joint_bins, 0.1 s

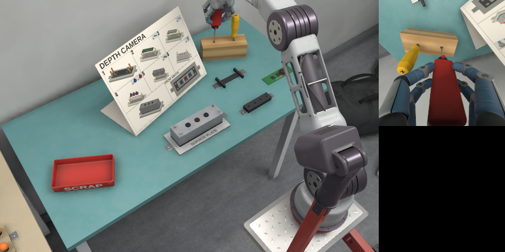R joints 14 45 57 -2 57 -84, 1075 -194 205, 33 -11 -94, 33 94 1, 33, tips 19 -20 146, 18 29 146, -18 25 146, -18 -25 146. Torso joints 333. Camera 92 653 1150, 50 -36 -79, -59 -81 0

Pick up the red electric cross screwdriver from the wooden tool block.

126 119 137 128 127 128 37 128 128 128 128 128 128 128 128 128 128 128 128 128
